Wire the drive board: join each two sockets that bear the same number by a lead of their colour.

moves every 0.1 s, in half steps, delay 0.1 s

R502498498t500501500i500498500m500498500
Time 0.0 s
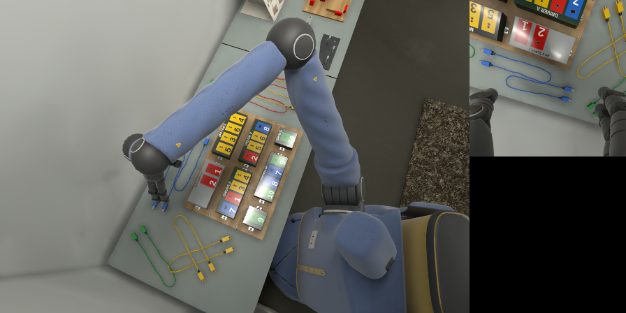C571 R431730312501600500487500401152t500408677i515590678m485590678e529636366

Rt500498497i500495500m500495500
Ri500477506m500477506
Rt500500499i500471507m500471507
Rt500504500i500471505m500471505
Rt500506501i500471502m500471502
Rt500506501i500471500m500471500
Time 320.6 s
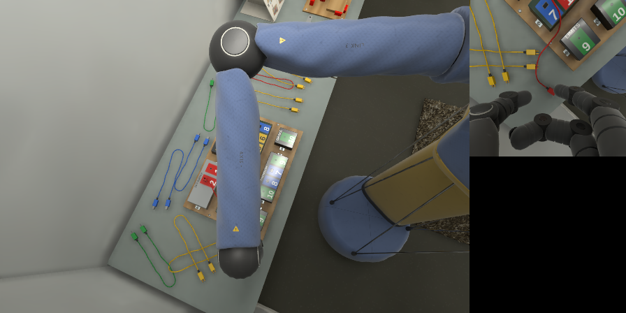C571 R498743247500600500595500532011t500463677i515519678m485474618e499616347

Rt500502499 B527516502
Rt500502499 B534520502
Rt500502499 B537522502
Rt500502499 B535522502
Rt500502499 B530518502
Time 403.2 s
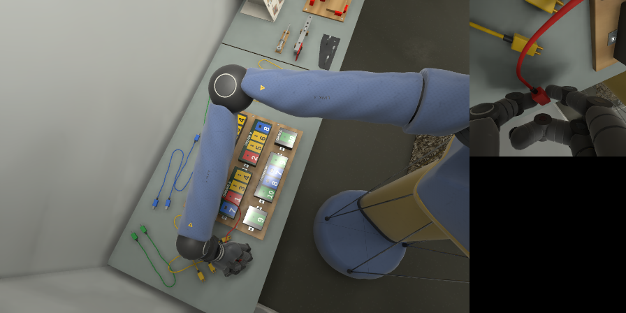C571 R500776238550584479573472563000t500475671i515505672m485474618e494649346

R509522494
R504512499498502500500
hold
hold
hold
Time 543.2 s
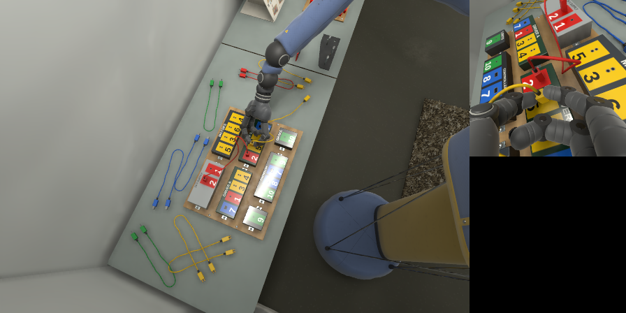C571 R506770359477572435430534562000t500473673i515502669m485474618e607648461

hold
R502498500
R500498500
hold
hold
R500498500
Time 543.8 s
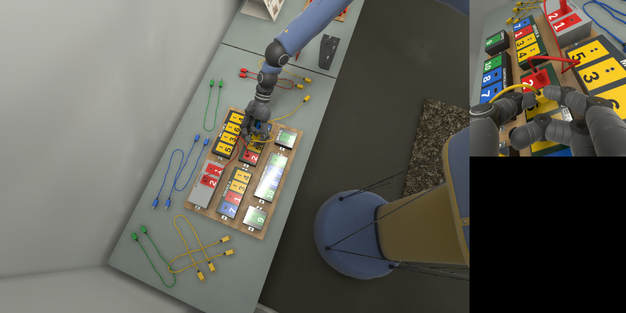C571 R506770359478572435430534562000t500473673i515502669m485474618e607648461

hold
R500498498
hold
R504498497
R505498497
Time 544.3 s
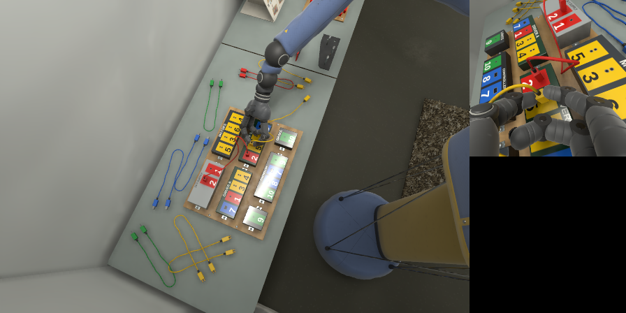C571 R505770359478572435430534562000t500473673i515502669m485474618e607648461

hold
R507498494
hold
hold
hold
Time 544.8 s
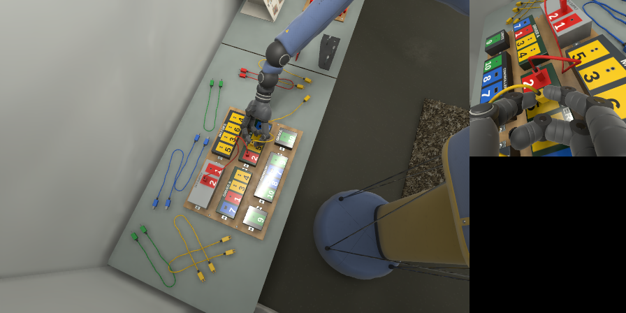C571 R506770359477572435430534562000t500473673i515502669m485474618e608648461

R502498498
R500498498
hold
hold
R502502498
R502506498
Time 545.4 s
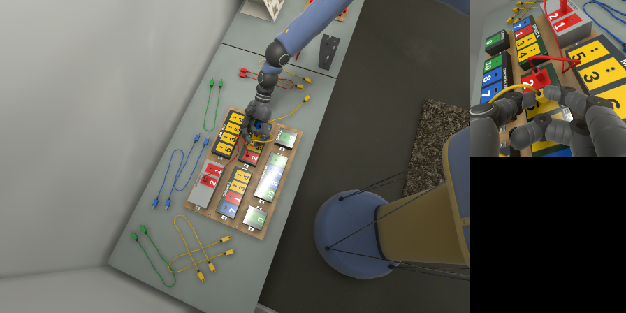C571 R506770359478572435430534562000t500473673i515502669m485474618e607648461

R502510498
R501512496
R501514496
R501514496
hold
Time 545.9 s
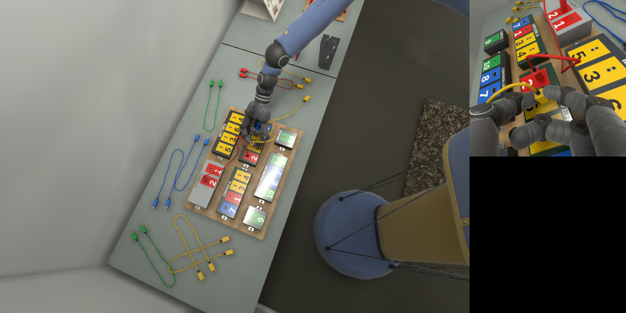C571 R506771358477572435430534562000t500472673i515502669m485474618e607649460

hold
hold
hold
R504498499
R506494501
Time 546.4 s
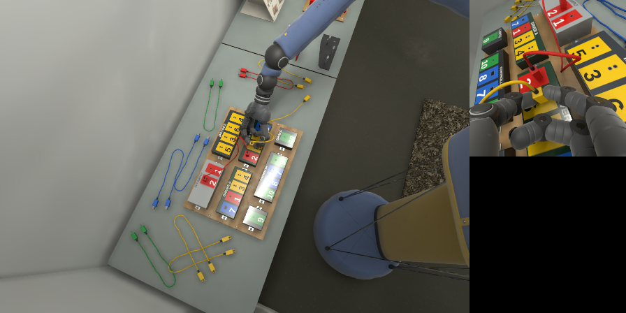C571 R505773358477572435430534562000t500472673i515502668m485474618e607650460

hold
R504496499
hold
hold
R504492499
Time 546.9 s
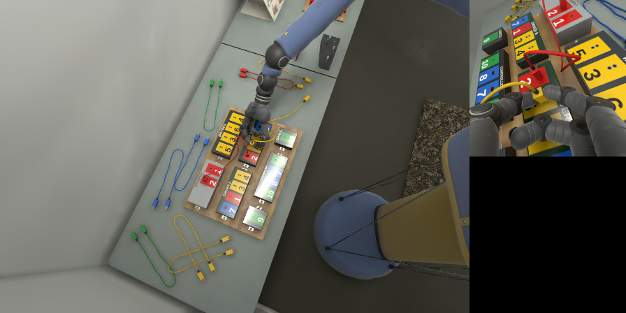C571 R506772358477572435430534562000t500473673i515502669m485474618e607650460

R504486499
R502482500
R504482499
R502486498
hold
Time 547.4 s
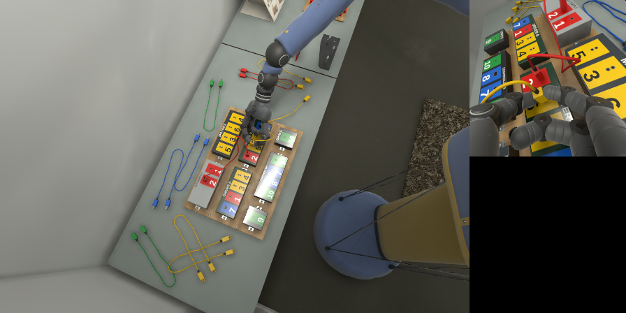C571 R506770359477573435430534562000t500473673i515502669m485474618e608649461

hold
hold
Rt500492500i500489493
Rt500496499i500482487
Ri500483488
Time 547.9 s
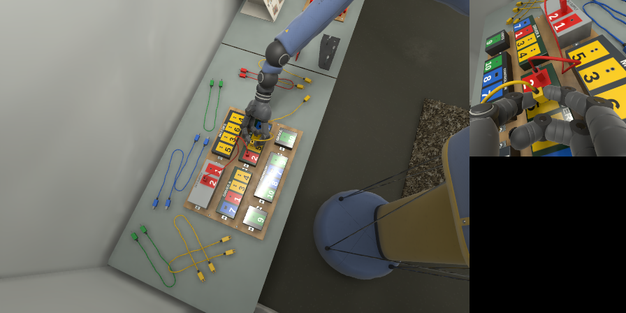C571 R506770359477573435430534562000t500472673i515501668m485474618e608649461

Rt500503498i500489492
Rt500504498i500492494
Rt500503498i500492494
Rt500501498i500492493
hold
